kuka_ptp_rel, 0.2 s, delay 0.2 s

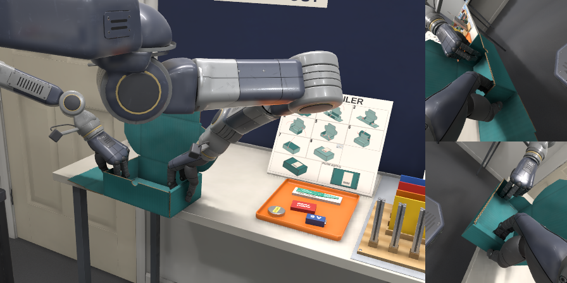R joints 45 88 -121 95 123 -33 -64, 420 -105 834, 2 0 -100, 5 100 0, 10, tips 16 30 125, 23 55 124, 6 55 123, -10 43 54, -22 42 51. L joints 52 79 -117 101 96 -33 -54, 410 104 820, 18 1 -98, 0 100 1, 0, tips 16 -43 122, 25 -55 124, 6 -55 124, -10 -43 56, -22 -42 51. Torso joints 572. Base. Camera -469 -616 1344, 85 41 -33, 45 -89 5

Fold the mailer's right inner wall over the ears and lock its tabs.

R: PTP_REL {A1 0.36, A2 0.99, A3 0.60, A4 0.96, A5 0.03, A6 -0.36, A7 0.76}
R: GRIP(0.0)
L: PTP_REL {A1 0.11, A2 0.06, A3 -0.09, A4 0.21, A5 -0.16, A6 0.12, A7 0.13}
L: SET_thumb({thumb_x 1.0, thumb_y 0.8, thumb_z 0.1})
